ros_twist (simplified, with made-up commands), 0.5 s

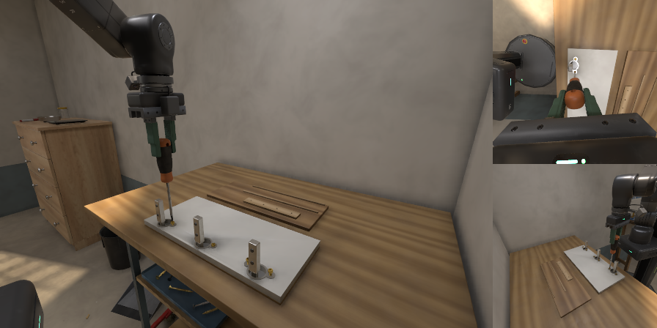R 419 175 1011, 0 0 -100, 93 36 0, 31. Base. Camera 248 -323 1120, 61 74 -28, 77 -64 -1

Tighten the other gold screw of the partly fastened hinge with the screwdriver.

twist: {linear: {x: -0.002, y: 0.000, z: -0.015}, angular: {x: -0.01, y: 0.01, z: 0.62}}
gripper: {position: 0.023}
cmd_vel: {linear: {x: 0.000, y: 0.000}, angular: {z: 0.000}}
